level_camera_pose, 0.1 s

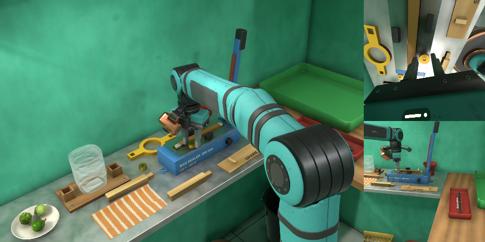R -18 726 1022, 0 100 0, 87 0 -50, 33. Camera 1656, -4 53 84, 100 7 0
R495682506500600500587500450033

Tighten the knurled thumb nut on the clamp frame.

R495682506500600500585500447033
